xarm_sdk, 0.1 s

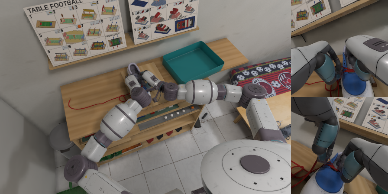R 881 31 873, 56 34 -75, 75 17 64, 0, tips 30 55 100, 26 60 154, 9 55 93. L 852 82 883, 40 -15 -90, -89 -28 -35, 0, tips 24 -49 133, 28 -64 136, 9 -56 78. Base. Camera 176 271 1826, 51 -20 -84, -37 -93 0
right.set_servo_cartesian([880.5, 30.9, 872.9, 139.8, -9.1, 110.3])
right.set_gripper_position(0)
right.move_thumb(29.8, 54.9, 99.6)
right.move_index(25.7, 60.0, 153.7)
right.move_middle(8.6, 54.6, 92.7)
left.set_servo_cartesian([851.6, 82.5, 883.1, -158.8, -14.0, -78.1])
left.set_gripper_position(0)
left.move_thumb(24.4, -48.8, 133.4)
left.move_index(27.9, -64.2, 135.7)
left.move_middle(8.9, -55.9, 78.5)
base.move(0.0, 0.0, 0.0)

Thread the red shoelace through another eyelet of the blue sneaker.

right.set_servo_cartesian([881.0, 31.8, 871.6, 139.7, -9.0, 110.3])
right.move_thumb(30.2, 55.9, 99.6)
right.move_index(25.7, 59.1, 153.8)
right.move_middle(8.7, 54.5, 93.2)
left.set_servo_cartesian([851.4, 81.3, 877.4, -162.4, -21.9, -74.5])
left.set_gripper_position(1)
left.move_thumb(25.5, -58.6, 128.4)
left.move_index(29.8, -54.7, 130.0)
left.move_middle(8.9, -56.0, 78.4)
base.move(-0.1, 0.0, 0.0)
